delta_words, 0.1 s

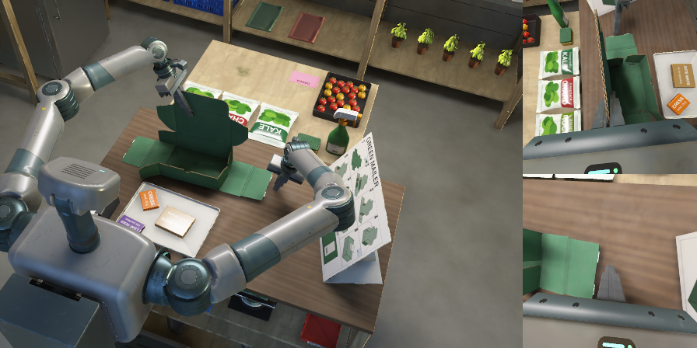R 160 1512 1154, -16 97 20, 93 21 -29, 0. L -156 1327 1325, 43 89 -15, -30 -2 -95, 2. Base. Camera 1529, 5 78 62, 100 -7 0

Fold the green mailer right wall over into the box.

R left 16 up 4 away 5 tipaway 2 tipleft 7 L down 9 near 1 tipnear 1 tipright 1 close 2 B500500500
